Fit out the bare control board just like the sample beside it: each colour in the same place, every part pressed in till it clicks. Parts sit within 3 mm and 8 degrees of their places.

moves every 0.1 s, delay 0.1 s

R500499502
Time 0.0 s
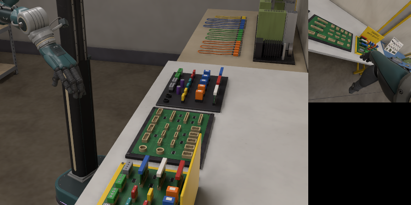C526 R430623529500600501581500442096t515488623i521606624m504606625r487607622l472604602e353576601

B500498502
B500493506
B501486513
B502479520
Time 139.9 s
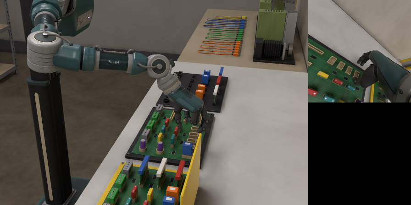C526 R525653523500600498596500474048t515515624i524578626m507578626r490541561l478540556e419590519

R509499555r500500502
R509500555r500500502
R509499555r500500502l500500501
R509499555r500500502
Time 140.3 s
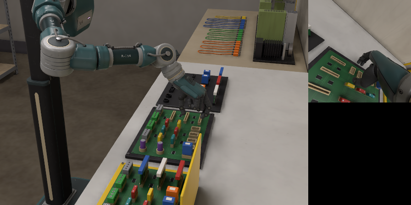C526 R530653546500600499596500474049t515515624i524578626m507578626r490540564l479539559e427594522

R509499555r500500502e528508513
R509500555e531507516
R510499555e532509519
R509500556e532510521
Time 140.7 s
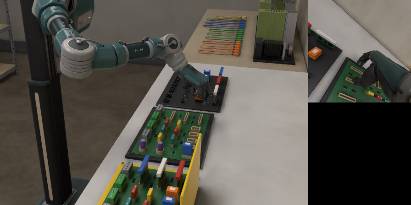C526 R534652567500600499596500474049t515515624i524578626m507578626r490540566l479539559e440598528

R509500555e533509524
R509499554e532508526
R508499549501500500500
R507500543
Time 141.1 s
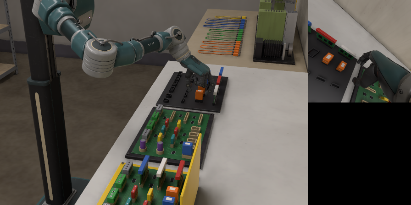C526 R539652593500600500596500474049t515514624i524578626m507578626r490540566l479539559e454602538

R504502529
R501503516
R500502506
hold
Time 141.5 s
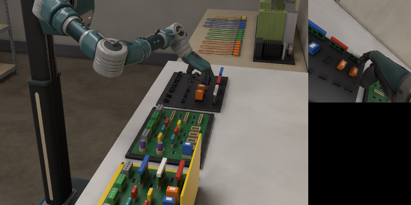C526 R540653603500600500596500474049t515514624i524578626m507578626r490540566l479539559e462604546

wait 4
R500500501
hold
R499500501
hold
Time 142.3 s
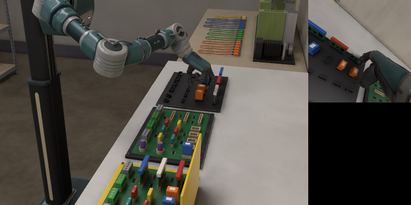C526 R541654603500600500596500474049t515514624i524578626m507578626r490540566l479539559e462605546

hold
R500507501t500503500i500497500m500496500
R501514500t500505500i500495500m500494500
R500515501t500505500i500495500
R499510501t500504500i500494500m500494500
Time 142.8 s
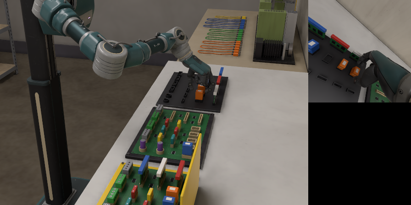C526 R541658603500600500596500474042t515518624i524575626m507574626r490540566l479539559e461606547

R499506501t500504500i500494500m500494500
Rt500504500i500494500m500494500
Rt500504500i500494500m500494500
Rt500504500i500494500m500494500
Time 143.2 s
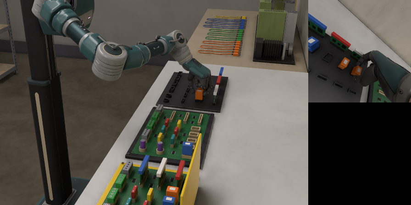C526 R541660603500600500596500474030t515522624i524568626m507567626r490540566l479539559e461608547

Rt500504500i500494500m500497500
R499498501t500499500i500494500m500500499
R499493501t501508498i499496498m499495497r500500499
R499486501t501518495i499492497m499490496r500500497l500501498e502491497
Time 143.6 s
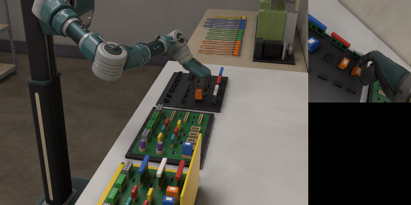C526 R541660603500600500596500474026t515523625i524563626m507565626r490540566l479539559e461608547

R499475498t502526493i498490496m499488496l501500497e502485494
R497468492t502524493r500500497l501500497
R495471479t502524493i498488496r500500497l501501497
R493479466m500488495r500500497l501500498
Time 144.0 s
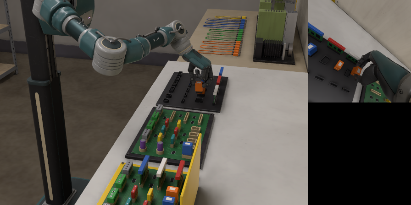C526 R541650601500600500596500474023t515525624i523563625m506563625r490540563l479539557e461602544

R491489456r500500497l500500498
R490495451500499500500r500500497l500500498e469490473
R490499449e468490475
R490499449e468491478
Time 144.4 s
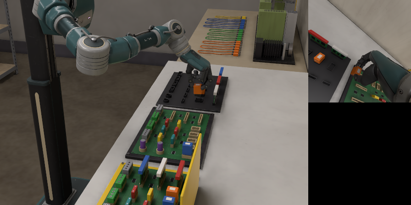C526 R537645583500600500597500474023t515525624i524563625m507563625r490540559l479539554e450598534

R490499449r500501498l500501498e468492481
R490499449e469491483
R490500449
R490500448499500500500r499501499l500501499
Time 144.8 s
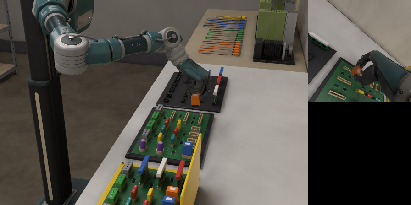C526 R533645557500600500597500474023t515525624i524563625m507563625r491541557l479541551e436594525

R490499448
R490499449
R490502449r500502499
R490506451
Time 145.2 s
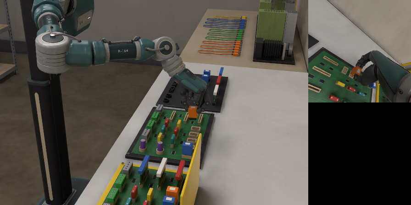C526 R528645534500600500597500475023t515525624i524563625m507563625r490542556l478541551e425591520

R491514455
R492520462e493501499
R494519475e497502500
R497513487e500501500
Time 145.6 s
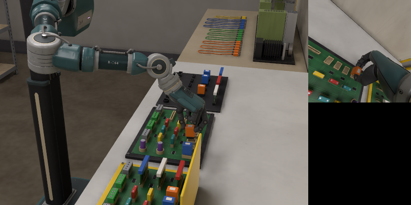C526 R525652515500600500597500474023t515525624i524563625m507563625r490543555l478541551e419591519

R498506496e501501500
hold
hold
hold
R501499502498500504500
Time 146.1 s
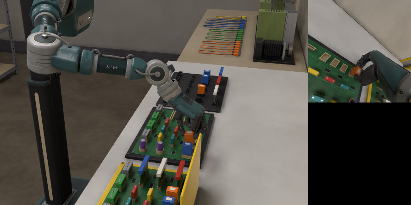C526 R524654513500600500597500474023t515525624i524563625m507563625r490543555l478541551e419591519

R503500502497501508500
R503501502498501506500
R500502501
R498502501
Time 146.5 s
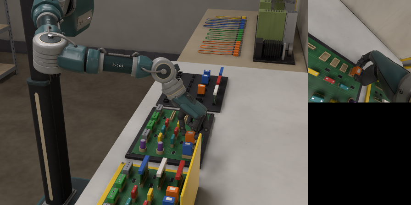C526 R525655513492600497596507474023t515525624i524563625m507563625r490543555l478541551e423591520

R498502501
R500503502
R500504502
R499507502
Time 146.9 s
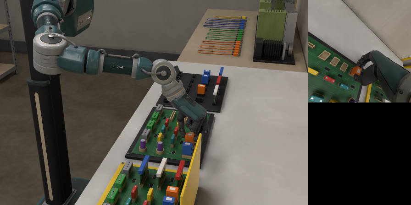C526 R525656513492600497596507473023t515525624i524563625m507563625r490543555l478541551e423592520

R499510501
R499513501500500501500
R499515501i499490497
R498515501
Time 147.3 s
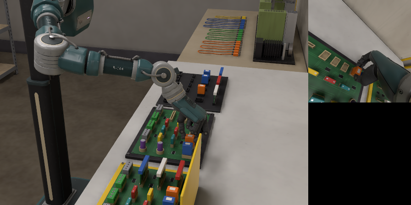C526 R525658513493600497596506474022t515525624i523562625m507562625r490543555l478541551e424592521

R498509501
R498504502i498490497
R498500502
R498497502
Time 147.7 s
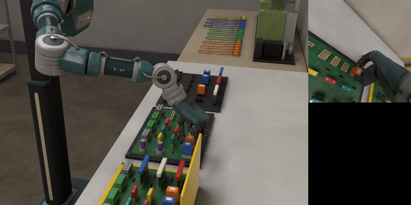C526 R525659513492600497596507473022t515524624i524562625m507562624r490543555l478541551e424593521

R498496502
hold
hold
R498498502t501512497i499494498m499494498
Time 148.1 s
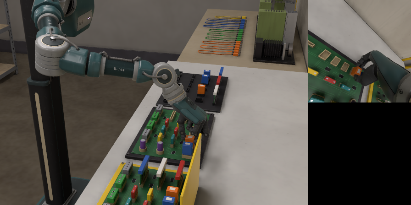C526 R525659513492600497596507474023t515525624i523562625m507562625r490543555l478541551e424593521

Rt500499500i500499500m500499500
R499493501i500501500m500501500
R499487501t500498500i500501500m500501500
R499480502t500498499i500502499m500502499
R499477505t500497500i500502500
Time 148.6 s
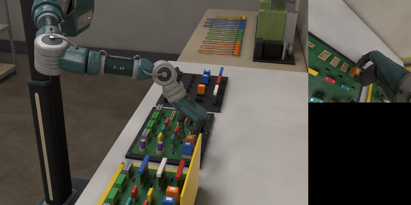C526 R525656513492600497596507473026t515523624i524564626m507564626r490543555l478541551e423592520

R502483514t500493500i500510500m500510500r500498504l500500502
R504493524t500491500i500514500m500513500l500499503
R507498538501499499500t500495500r500498507l501498506
R509499548m500506500r500500504l500499503e513503504
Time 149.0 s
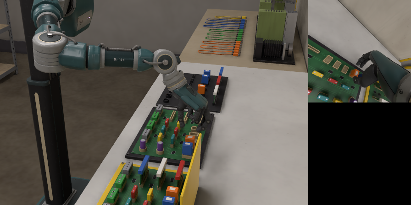C526 R526650518492600497596507473041t515516624i523573625m507573625r490542558l478541552e424590520

R509499552500500499500r500500503e516502505
R510499553r500500502l500500502
R509500554500500499500r500500502l500500503
R509500554r500500502l500500502
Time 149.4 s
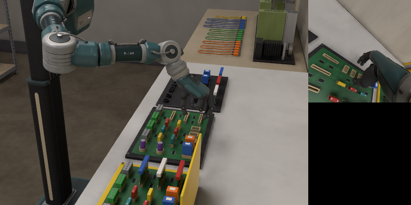C526 R530649539493600498596506474049t515514624i524579625m507578625r490541563l478540556e430592522

R509500553501500499500r500500502l500500502
R510500553l501500501
R510500553500500499500r500499501e528506516
R510499554l501499501e530506519
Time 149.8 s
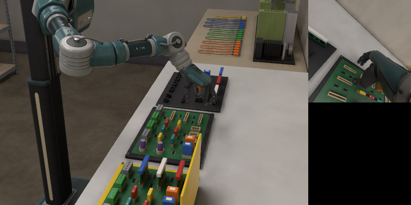C526 R535650562495600499596505474049t515514624i524579625m507578625r490541565l478540559e441596528

R510499554500500499500e530507521
R509500553e530507524
R509499553500500499500e529507526
R510499553e529507529
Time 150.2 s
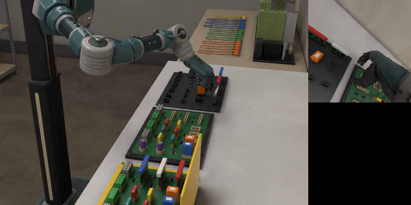C526 R540650585496600499596504474049t515514624i524579625m507579625r490540566l479539560e454599537

R510500553500500499500e529506531
R510500553501500499500e527505533
R509499554e526505536
R509499554500500498500e525504538
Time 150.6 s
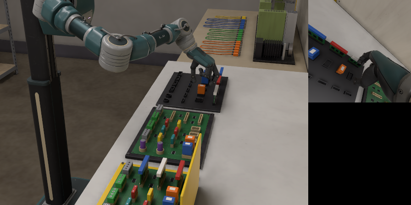C526 R545650608497600499596502474049t515514624i524579625m507579625r490540566l479539560e467601551

R509500553e523503540
R509501552e520503541
R508504548e516503540
R507507541500500499500e512504535
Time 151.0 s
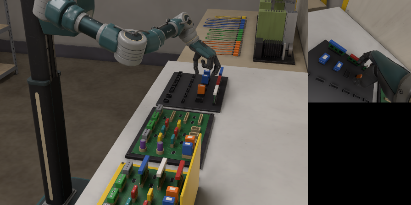C526 R549650630499600499596501474049t515514624i524579625m507579625r490540566l479539560e477603568

R505509527
R502510514
R500506505501500499500
hold
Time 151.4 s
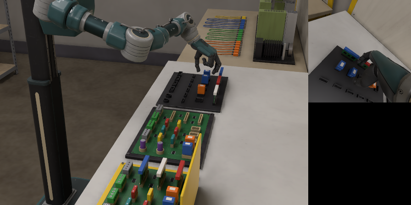C526 R552654643499600499596501474049t515514624i524579625m507579625r490540566l479539560e481605580

hold
hold
R498507501t500503500i500498500m500498500
R498513501t500505500i500495500m500495500
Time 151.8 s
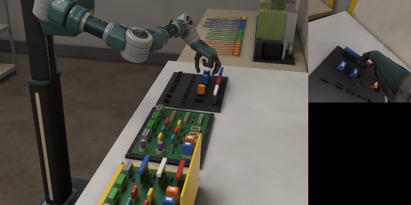C526 R552654643500600500596500474049t515514624i524579625m507579625r490540566l479539560e481605579

R498514501
R499510501t500504500i500495500m500495500
R499505501t500504500i500496500m500495500
Rt500504500i500496500m500495500
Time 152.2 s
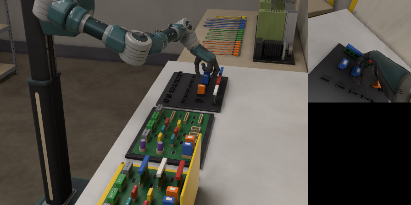C526 R551660643500600500596500474039t515519624i524574625m507573625r490540566l479539560e480608580

Rt500504500i500496500m500495500
Rt500504500i500496500m500495500
R499500501t500504500i500496500m500495500
R499499501t500504500i500496500m500495500
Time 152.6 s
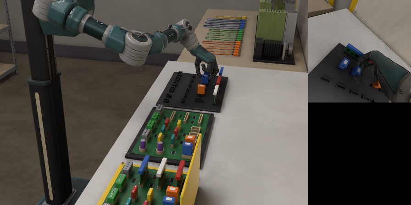C526 R551660643500600500596500474029t515524624i523569625m507567625r490540566l479539560e480608580

R499494501t500499500i500496500m499500500
R499486501t500499500i500496500
R498475497t500503500i501500500m500498500
R497465492t501513497i500497499m500494498r500500499l500500499e503482489
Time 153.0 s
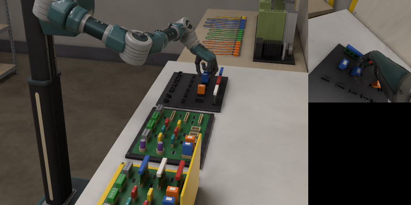C526 R551657643500600500596500474027t515523625i524565625m506566625r490540566l479539560e480607580

R495463480t502522494i499493497m500490496r500500497l500500497e500479478
R493466468t502525492i498489497m499488495l501500497
R491477457i498489497r500500497
R489488451m499488495r500500497l501501497
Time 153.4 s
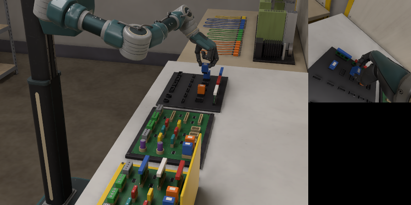C526 R550643635500600500596500474023t515527624i524565625m506565625r490540564l479539557e480600571

R489495449
R489498450r500500497l500500498e475496460
R489500450r500500497l500500498
R489500450
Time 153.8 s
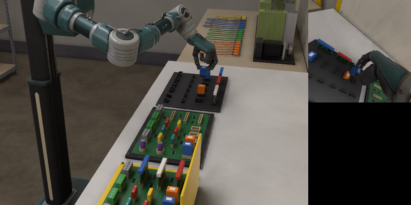C526 R545639612500600500596500474022t515527624i524565625m506565625r490540561l479540555e470598553

R489500450
R489499449499499500500r500501498l500501498e469494469
R489499449e468492471
R489499450e467493474
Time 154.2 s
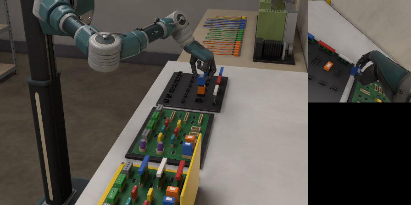C526 R540640590500600500597500474022t515527624i524565625m506565625r491540558l479540553e456597538

R489499450r499501499l500501499e467494477
R489499450e468493480
R490499449e468493482
R490500449r500502499e470494485
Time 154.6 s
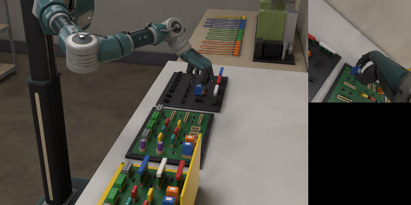C526 R536639567500600500597500475022t515527624i524565625m506565625r490541556l478541551e442594528

R489502450e471494487
R489504451e473494489
R489511452
R490519454
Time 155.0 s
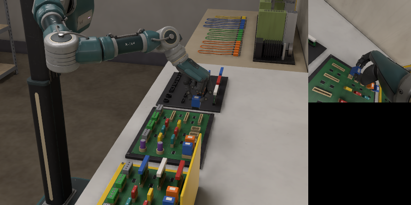C526 R531640545500600500597500475022t515527624i524565625m506565625r490543556l478541551e429591522

R491525459
R492526466
R494521477
R497513488
